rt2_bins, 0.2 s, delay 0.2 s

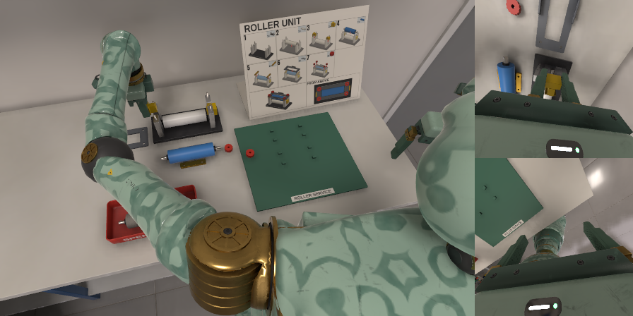R 350 -176 1068, 0 0 -100, -9 -100 0, 110. L 526 540 971, 0 0 -100, 95 30 0, 27. Base. Camera -5 225 1584, 52 3 -85, 7 -100 0

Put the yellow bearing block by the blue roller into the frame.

0 128 128 128 128 128 128 0 128 128 124 126 127 128 215 128 128 128
